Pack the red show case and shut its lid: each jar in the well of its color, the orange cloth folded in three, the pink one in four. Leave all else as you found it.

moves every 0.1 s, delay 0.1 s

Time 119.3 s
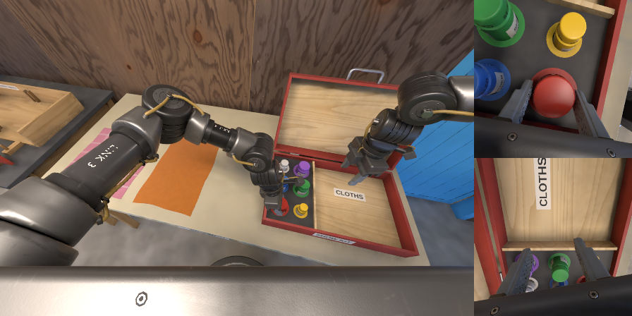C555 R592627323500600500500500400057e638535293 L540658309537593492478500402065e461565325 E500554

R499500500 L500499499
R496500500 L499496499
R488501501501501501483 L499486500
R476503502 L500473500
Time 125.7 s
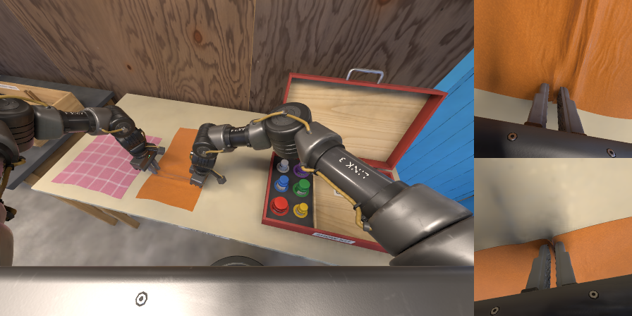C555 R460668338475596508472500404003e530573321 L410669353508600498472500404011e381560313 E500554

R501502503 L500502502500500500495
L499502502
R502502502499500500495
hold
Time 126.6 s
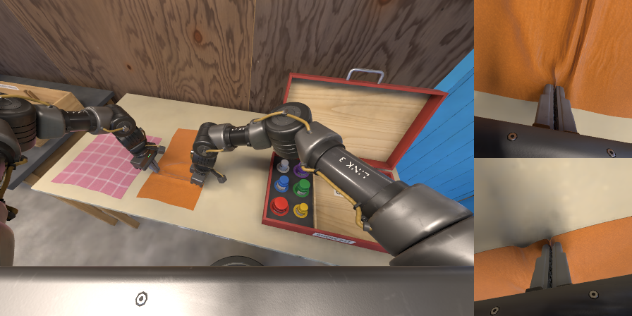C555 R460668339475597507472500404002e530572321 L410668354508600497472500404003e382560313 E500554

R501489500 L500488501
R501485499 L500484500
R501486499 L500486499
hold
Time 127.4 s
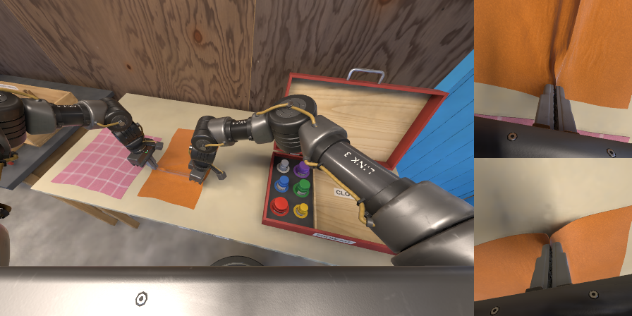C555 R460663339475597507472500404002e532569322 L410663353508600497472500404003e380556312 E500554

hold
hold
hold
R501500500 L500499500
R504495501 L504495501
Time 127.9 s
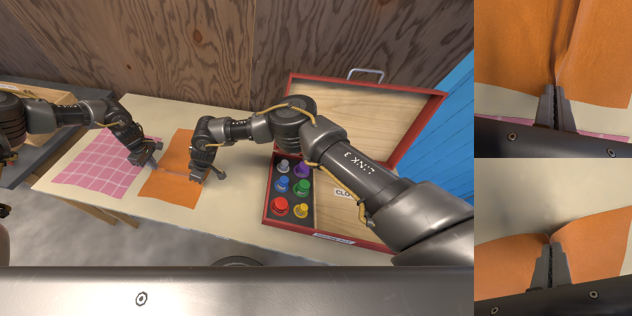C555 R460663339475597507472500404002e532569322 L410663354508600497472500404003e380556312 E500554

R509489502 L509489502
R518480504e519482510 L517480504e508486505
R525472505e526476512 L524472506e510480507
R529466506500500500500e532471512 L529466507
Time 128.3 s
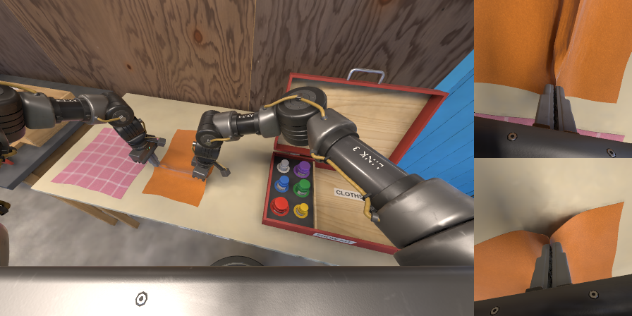C555 R467655340475597507472500404002e539562326 L416655355508600498472500404003e383551314 E500554

R530465506e533472510 L530464507
R530464507e533472508 L530463507
R530464507 L530464507
R530464507 L530465507
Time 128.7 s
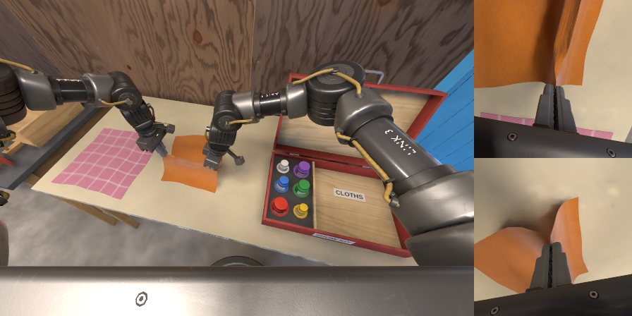C555 R478640343475596508472500404002e552551329 L428641358508600498472500404003e389542317 E500554

R531463507 L530464507
R531465506500499499500 L531464505501499500500
R531466506501498499500 L531465503
R533467506502497499500 L531467500502497499500
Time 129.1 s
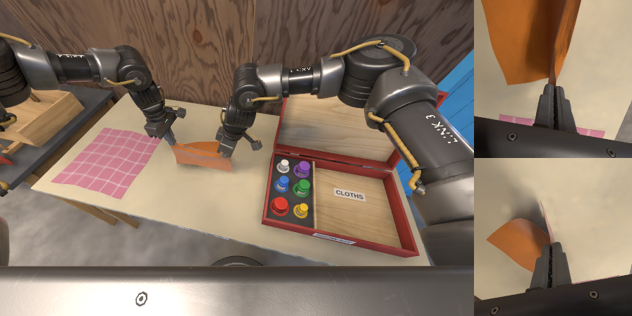C555 R491626346475597508473501404002e566541330 L441626360508600499473501404003e396534320 E500554

R534468506503495499500 L532469497503495498500e512480501
R536469506505493498500 L533469494505493498500
R537470505506492497500e530473491 L535469491506493498500
R537470505506492497500e531473489 L535470489506492498500
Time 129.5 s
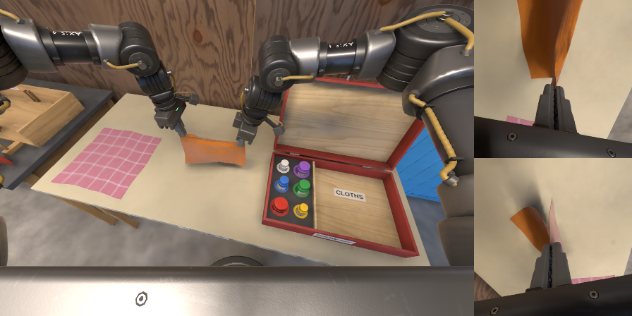C555 R506613348477596512482508402002e580530327 L455613358510599506482508402003e400526320 E500554

R537470505506492497500e532475487 L534470489506492498500
R536471505506492498500e531479486 L534471489506491497500
R536471506506492498500e532479484 L535471489506491497500
R536471506506491497500 L536471489506492498500
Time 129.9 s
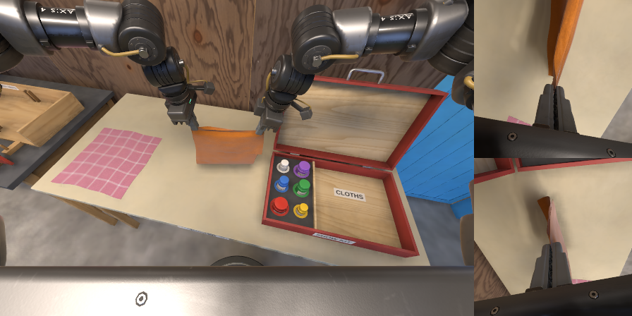C555 R521601351478596518493517402002e593521321 L469601354513598516494517402003e405519320 E500554

R536471505506491497500 L536471489506492498500
R536471505506492497500 L536471489506492497500e528474496
R535472505506492498500 L536471489506492497500e531468492
R534471506506491498500 L536471488506492498500e534469491
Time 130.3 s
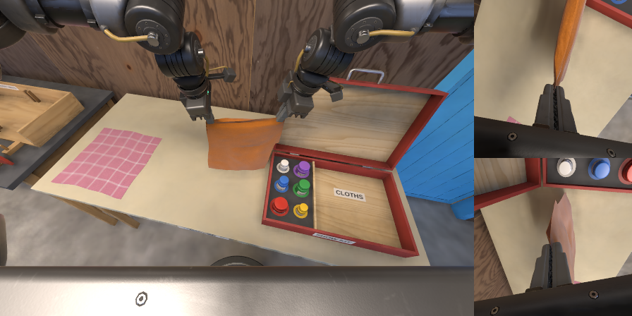C555 R535589353479595524506526403002e606514313 L484589350513596526506526404003e417508318 E500554

R534472505506491497500 L536471489506492498500e534475492
R533472505506492497500 L536471489505492497500e535477491
R532472505506492498500 L536472490505491497500e537470484
R532472505506492498500 L536472490506492498500e539470481
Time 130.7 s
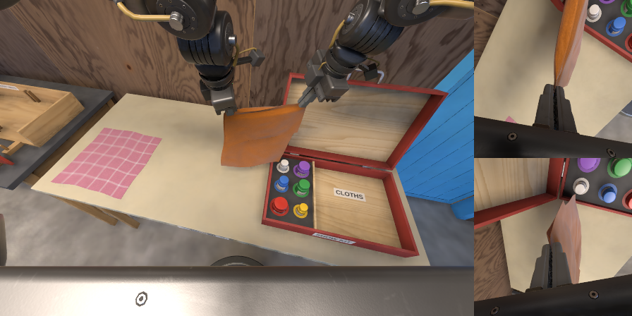C555 R549577355478593529519533408002e617509304 L499577345513593535519533407003e431497314 E500554

R532473505506492497500 L535472490507492498500e539475481
R529475504506493498500 L533475490506493498500e534482484
R524479504505494498500 L527479492504494498500e530483482
R517485503503496498500 L519485495503496498500e522484482
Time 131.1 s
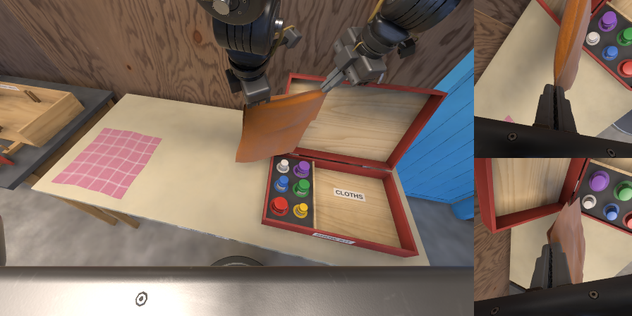C555 R561567357478591534529540413002e624507296 L512567341511589544529539413003e446488306 E500554

R510491502502498499500 L511490497502497499500e514488486
R503495502 L504495499e507494493
hold
hold
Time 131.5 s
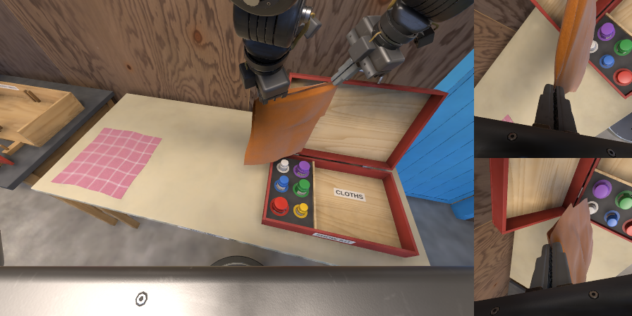C555 R564564358478591536531541414002e626507294 L515564341510588546532541414003e450485303 E500554

hold
R500500499500499500500
hold
hold
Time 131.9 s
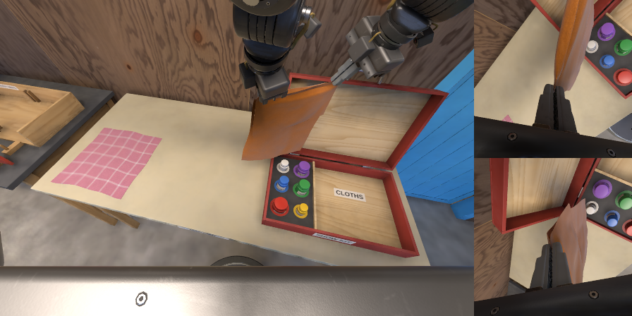C555 R564564358478591535532541414002e626507294 L515564341510588546532541414003e450485302 E500554

B499500503
B497500513
B493500530
R497499500 L498499499 B489500547
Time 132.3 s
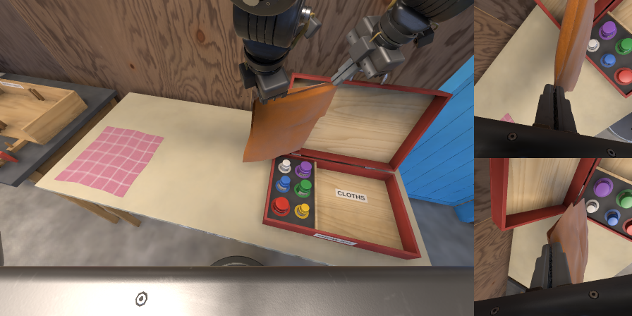C555 R564565358477591535531541414002e625507293 L515564340510588546532541414003e449485302 E500554

L496499498 B486499559
B485499566
R497499499 B485499566
R500500500 L500500500 B486499561
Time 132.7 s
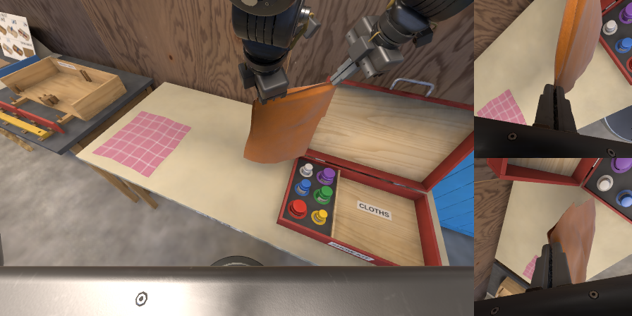C555 R564564358478591535532541414002e626507294 L515564340510588546532541414003e450485303 E500554

B487499552
L502500500 B491500537
R502500499 B495500520
R502500500 L502500500 B499500504
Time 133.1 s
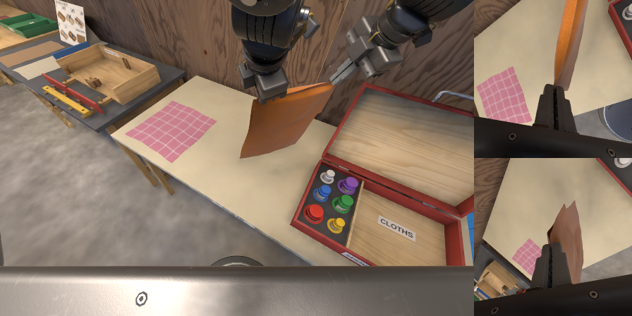C555 R564564358478591535532541414002e626507295 L515564341510588546532541414003e450485303 E500554

R503501501 L503500501 B500500490
B500500479
R502500499 B500500469
R502499497 B500500460
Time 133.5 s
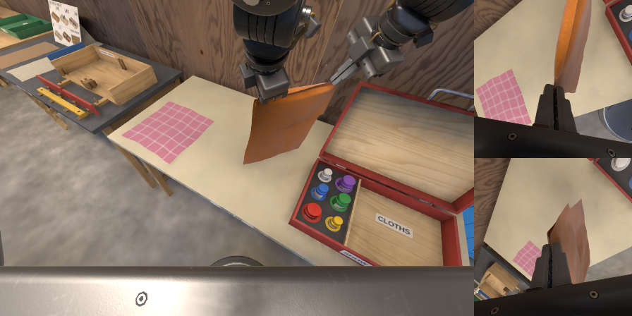C555 R564565358478591535532541414002e626507293 L515564340510588546532540414003e450485302 E500554

L501499498 B500500451
L501500499 B500500443
R501500500 B500500436
B500500430
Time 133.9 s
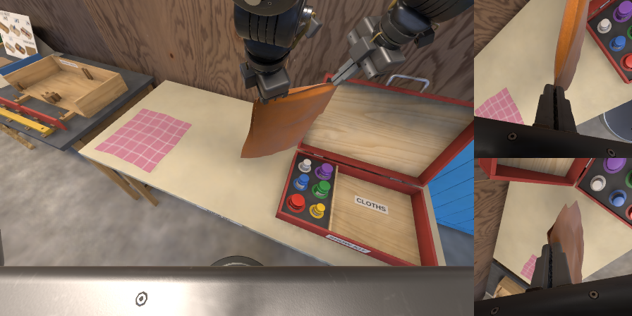C555 R564564358478591535532541414002e627507293 L516564340510588546532541414003e450485302 E500554

R501499499500501500500 L501500499 B500500427
B500500421
B500500421
R500500499 L500499499 B500500419
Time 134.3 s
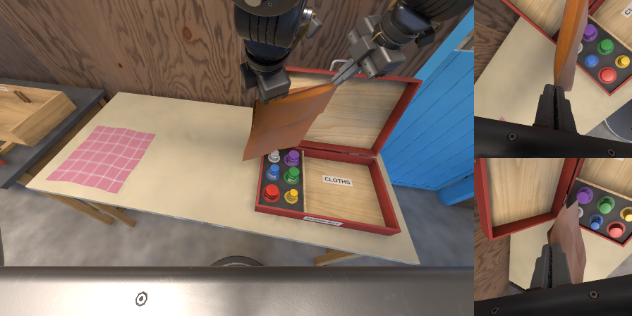C555 R564564358478591535531541414002e626507294 L516564340510588546532541414003e450485302 E500554

B500500420
B500500422
B500500425
B500500430
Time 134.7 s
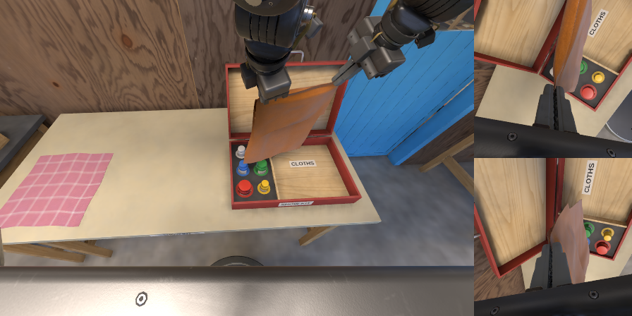C555 R565565357478591535531541414002e626507293 L516564340510588546532541414003e450485302 E500554

B500500436
B500500442
B500500451
L498500500 B500500459
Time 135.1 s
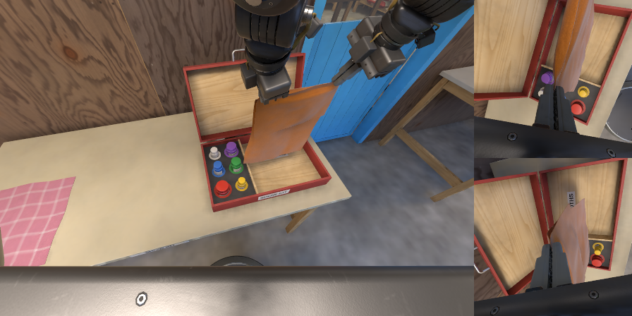C555 R565564357478591535531541414002e626507294 L516564340510588546532541414003e450485302 E500554

R498499501 B500500469
B500500479
B500500490
R497500500 L497500501
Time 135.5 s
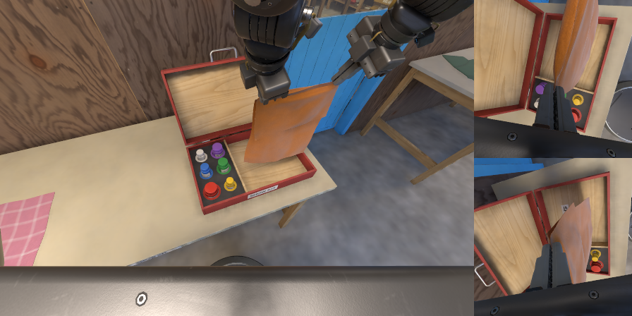C555 R564564358478591535531541414002e626507294 L515564340510588546532541414003e450485303 E500554

hold
hold
R500500500
hold
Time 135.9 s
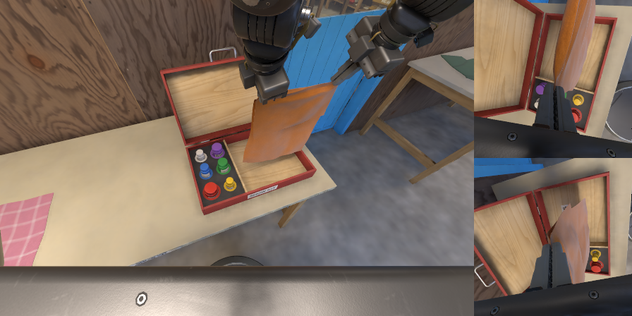C555 R564564358478591535531541414002e626507294 L515564341510588546532541414003e450485302 E500554

hold
hold
hold
hold
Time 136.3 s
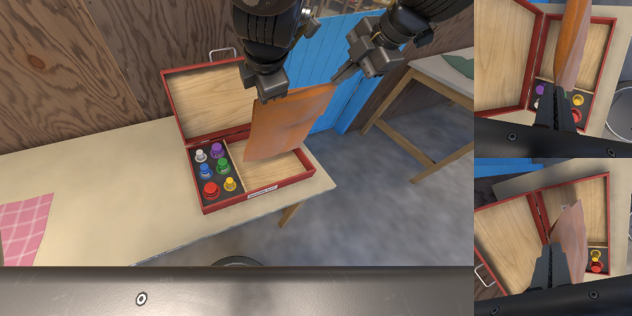C555 R564564358478591535531541414002e626507294 L515564341510588546532541414003e450485303 E500554

hold
hold
hold
R500502500 L500502500
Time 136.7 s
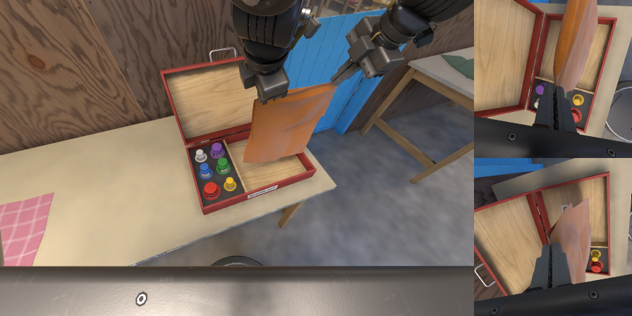C555 R564564358478591535531541414002e626507294 L515564341510588546532541414003e450485303 E500554

R499511502500499500500 L499510500
R498522505 L498521501
R499532505 L499532501
R500539503 L499539501
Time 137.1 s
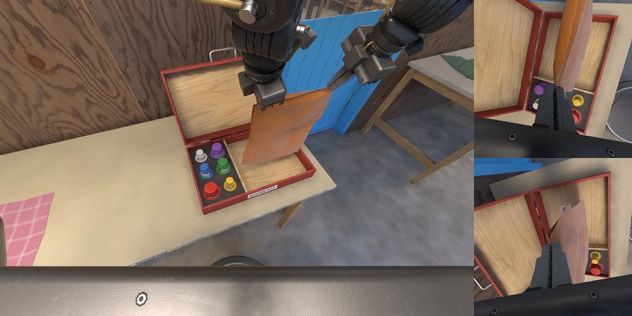C555 R564572359478591535532541414002e626511297 L515572341510588546532541414003e451489306 E500554

R500541502 L499541502
R499539504 L498538504500500499500e506521514
R495533512499500500500 L495533512
R491526521e485509518 L491526521499500499500
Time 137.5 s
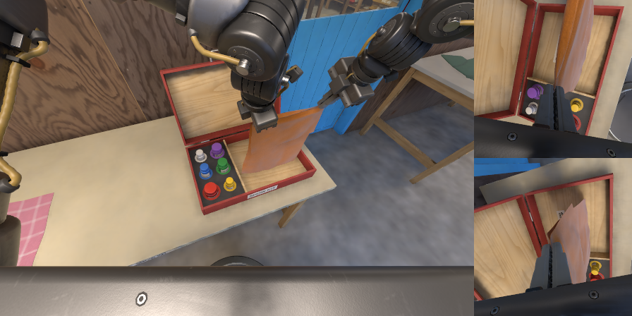C555 R563588362477591535532540414002e626520301 L514588343511588546532541414003e452498313 E500554

R489521528499500499500 L488522528
R487519532499500499500 L486519532
R487517533499500499500 L487517533499500500500
R488517533499500499500 L488517533498500499500
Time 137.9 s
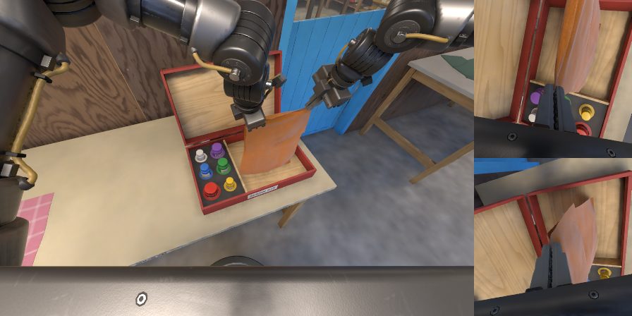C555 R558597374478592532533538413002e617523310 L509596356511589544532539414003e448507318 E500554

R489518531499500499500 L489518531498500499500
R489521529498500499500 L488521529498500499500e492518509
R490524526497500499500 L490524526497500499500
R491527523497501499500 L491527522496500498500
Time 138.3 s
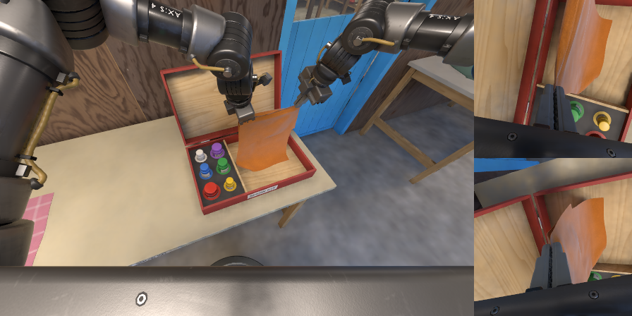C555 R554605386480594529534534412002e605528319 L505605368512591541533535412003e444515323 E500554

R493529519496501499500 L493529519496500498500
R493531518496500498500 L493531518496500498500
R493532518495500498500 L493532518495500498500
R493532517495500498500 L493531518495500498500
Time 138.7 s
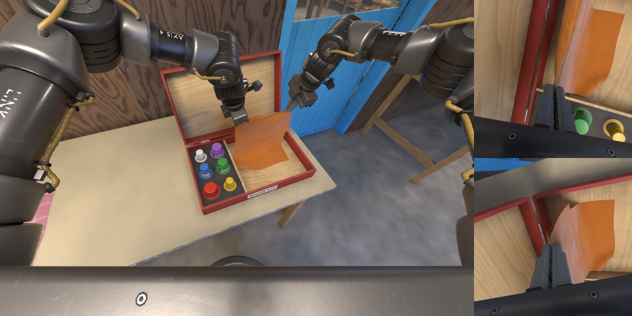C555 R550618394482596523534528410002e592536325 L502618376515593534534528410003e442526327 E500554

R494531517495500498500 L493531517495500498500
R495528516496500498500 L494528515496500498500e504522504
R496521512497501498500 L496521511
R497513507 L497512507499500499500
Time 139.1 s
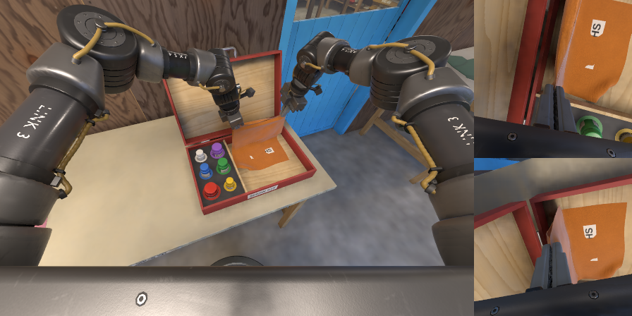C555 R548630400484597516535521409002e575546329 L499629382517594529534522409003e443535328 E500554

R499505503 L499505502
hold
hold
L500500500
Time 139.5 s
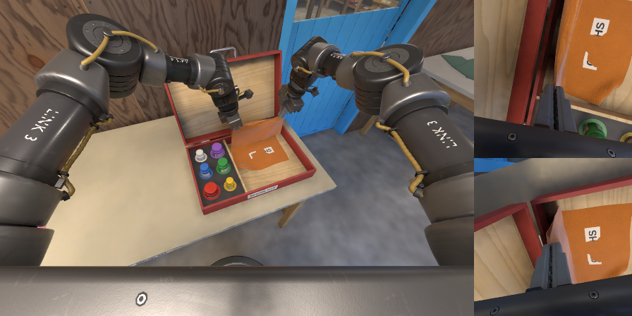C555 R548631401484597517534521408002e572548330 L499631383518594528534521408003e443537329 E500554

hold
hold
R500500499 L500500499
R501503496 L501503496
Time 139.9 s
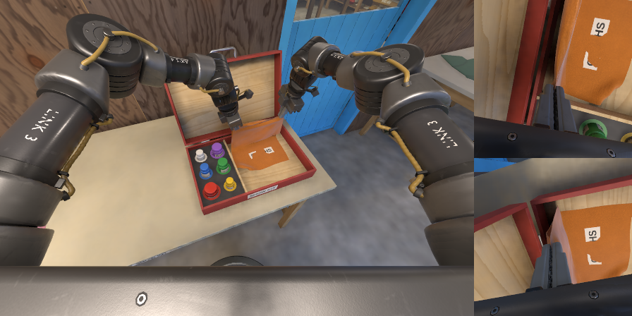C555 R548631401484597517534521408002e572548330 L499631383518594528534521408003e443537329 E500554

R503508492 L502507492
R505515485501500500500 L504514486501500501500
R506521478502500501500 L505521480502500501500
R507524474503500501500e542505492 L506525475502500501500
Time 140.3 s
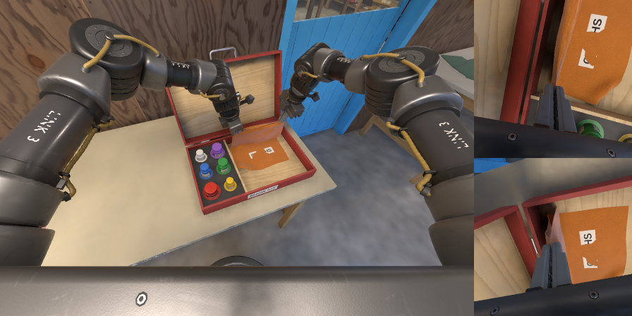C555 R550637396484597518534522409002e583549328 L500636378517594530534523409003e443540329 E500554

R507525473503500501500 L506526474503500501500
R507526471502500501500 L506526473503500502500
R506527471502500502500 L506527473502500502500
R507526472503500501500 L507527474502500501500e510516500
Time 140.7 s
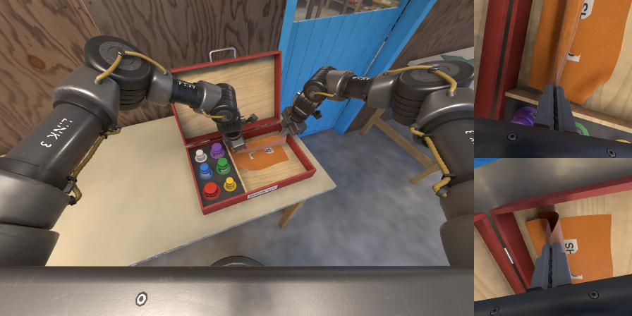C555 R552648384483596522534527410002e597554324 L503647367515593533534527410003e445547329 E500554

R508527472503500501500 L507527474503500501500e511516500
R507525474502499501500 L506525475503500501500e509518499
R507523475502499501500 L506523476502500501500e503526499
R506518480503500501500 L505518480502500501500e504524498
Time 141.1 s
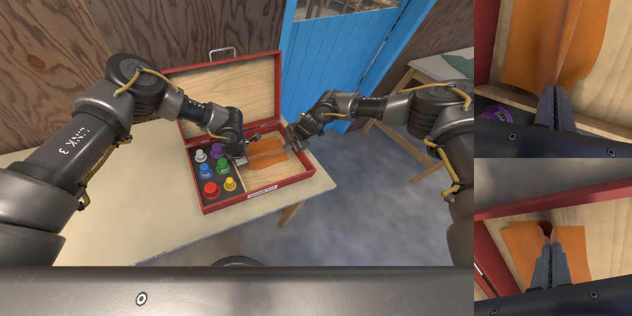C555 R555658374481595525534530411002e607560320 L505658357514592537533531411003e448554329 E500554

R505516483503500501500 L505516483502500501500
R504511487502500501500 L504510488503500501500
R504507490501500501500 L503507491
R502503496 L502504495
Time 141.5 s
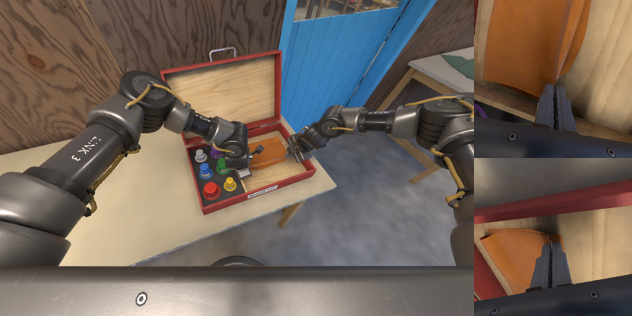C555 R557663368480594529533534412002e612563317 L507662351512591540533534412003e450560328 E500554

L500502498
R499500500
hold
hold
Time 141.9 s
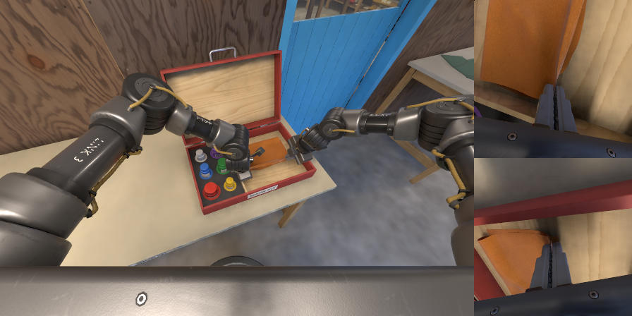C555 R557663367480594528533534412002e613564316 L508663351513591540533534412003e451560328 E500554

hold
R500501500500500500518 L500500500500500500518
L500501500
R500502500 L500502500
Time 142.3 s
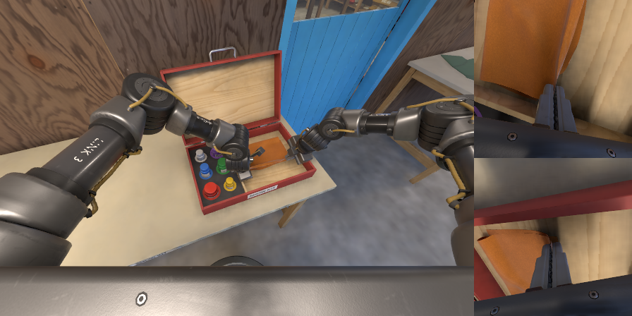C555 R557664367480594528533534412012e612564316 L508663351512591540533534412007e451561328 E500554

L500502500
R500501500
hold
hold
L500499499
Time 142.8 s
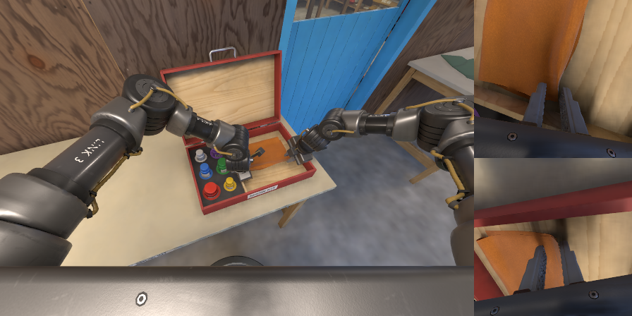C555 R557664368480594528533534412020e612564316 L508664351512591540533534412021e451561328 E500554

R501499497499500499500 L501499497499500500500
R502498493497500499500 L502498493497500499500
R504493487494500498500 L505493487493500497500
R506486483491500497500 L506486483491500496500
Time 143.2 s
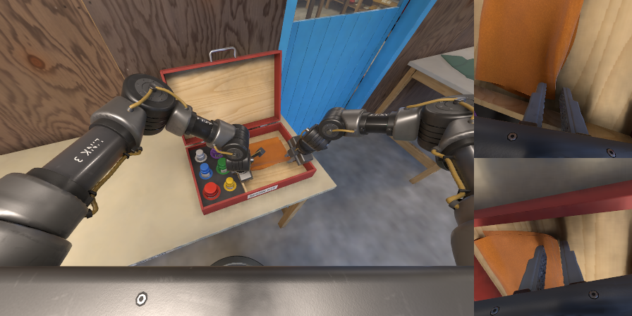C555 R558663365481595524534529411020e612563316 L508663348514593535534529410021e449560328 E500554

R505473486492500497500 L505473486492500497500e495479502
R503462491495500498500 L503463491495500498500e494469503
R502457495 L502457496
R501459498 L501459498499500500500
